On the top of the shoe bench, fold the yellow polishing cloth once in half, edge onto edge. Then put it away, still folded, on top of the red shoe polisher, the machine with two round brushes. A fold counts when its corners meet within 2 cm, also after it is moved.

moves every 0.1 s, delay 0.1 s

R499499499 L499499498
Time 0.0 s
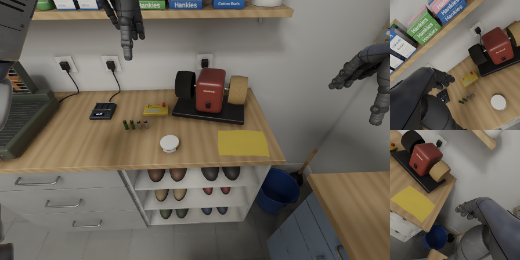C544 R577552327500600500497500600096t515488623i521606624m504606625r487607622l472604602e622549258 L466534353500600500504500400096t515512623i521394624m504394625r487393622l472396602e415537306

Rm500498500
Ri498500500m500481499r500489501l500498501 L499500499
Ri496500500m500456485r500458494l502476507
Ri495500500m502445462r502437467l506446496
Rm502460457r503450448l507440468
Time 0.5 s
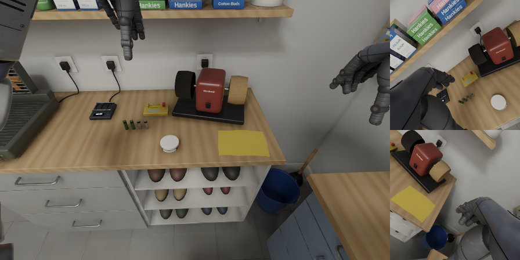C544 R577552327500600500497500600085t515488623i518605624m504571617r487576620l473588608e622549258 L466535353500600500504500400096t515512623i521394624m504394625r487393622l472396602e415537306

Ri498500500m502483470l505463455
Rr501497480l501490465
Rm500499494l500500486
Rm500500495r500501495l500501494
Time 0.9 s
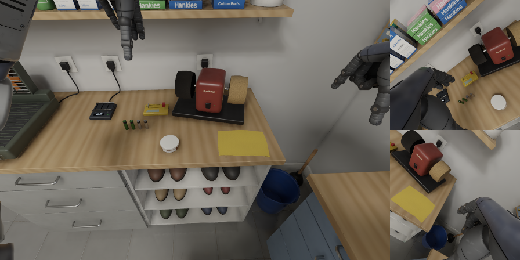C544 R577552327500600500497500600072t515488623i515605624m506543579r490539570l478538564e622549258 L466535353500600500504500400096t515512623i521394624m504394625r487393622l472396602e415538306

R499499499
R500497502501498500500r500500498
R500495507502495500500r500500499e499505510
R501492513503492500500e498509517
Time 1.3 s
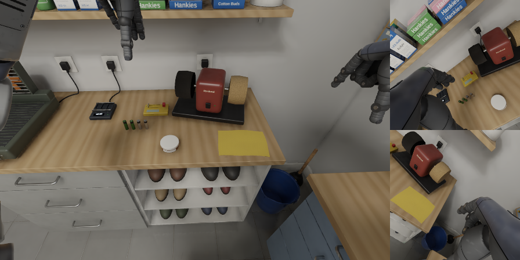C544 R577551329500600501493499600072t515488623i515606624m506543574r490540567l479539560e622550260 L466535353500600500504500400096t515512623i521394624m504394625r487393622l472396602e415538306

R503491518504490499500e497514522
R504491523506487499500e494515527
R505493529506485499500e492518530
R505496533506483499500e488521535
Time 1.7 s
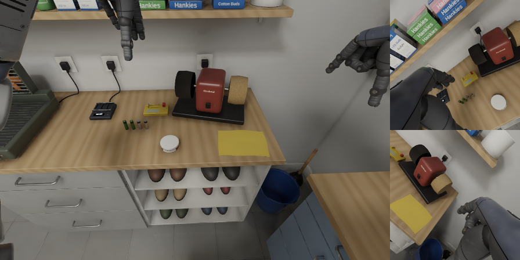C544 R579548340500600509474492596072t515488623i515606624m506543574r490540566l479539560e620556271 L466535353500600500504500400096t515512623i521394624m504394625r487393622l472396602e415538306

R504503537505482499500e484523538
R503511541504481498500e480524538
R500521543503480497500e475525539
R495532544502479497500e470528538
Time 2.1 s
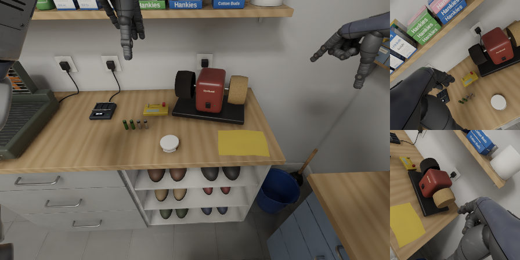C544 R581553359498599514447487584072t515488623i515606624m506543574r490540566l479539560e611566288 L466534353500600500504500400096t515512623i521394624m504394625r487393622l472396602e415537306

R489543543501478497500e467528535
R483553539500477496500e465527531
R476561534499476496500e462528527
R470565528497476496500e460525523
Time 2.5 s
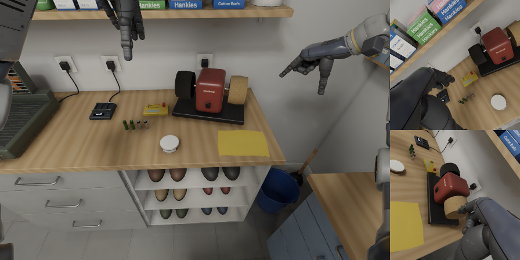C544 R574576377498599512420491560072t515488623i515606624m506543574r490540566l479539560e596579302 L466535353500600500504500400096t515512623i521394624m504394625r487393622l472396602e415537306

R466568520497476496500e462523518
R464567511497477497500e464522514
R464563504496478497500e466519509
R466556498497480498500e470515508
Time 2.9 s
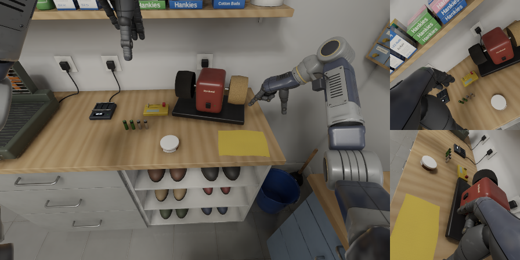C544 R559606383500600504404498528072t515488623i515606624m506543574r490540566l479539560e580588308 L466535353500600500504500400096t515512623i521394624m504394625r487393622l472396602e415537306

R471548494497483499500e475513505
R476539492497486499500e480509503
R482527493498489499500e486505501
R490515495500494500500e491503502
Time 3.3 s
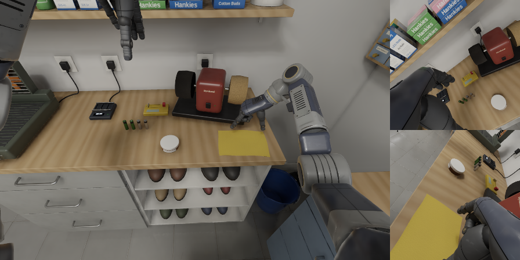C544 R548624381501600500400501508072t515488623i515606624m506543574r490540566l479539560e572593309 L466535353500600500504500400096t515512623i521394624m504394625r487393622l472396602e415537306

R496506497500498500500
R499500498
hold
hold
hold
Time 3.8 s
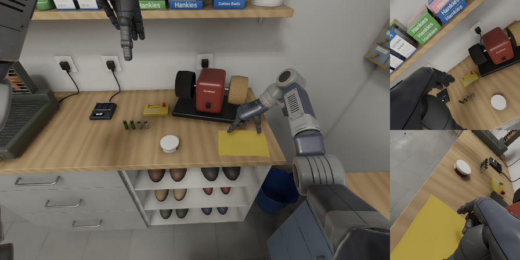C544 R547626380501600500400501504072t515488623i515606624m506543574r490540566l479539560e570594309 L466535353500600500504500400096t515512623i521394624m504394625r487393622l472396602e415537306

hold
R500499498
R500498497
hold
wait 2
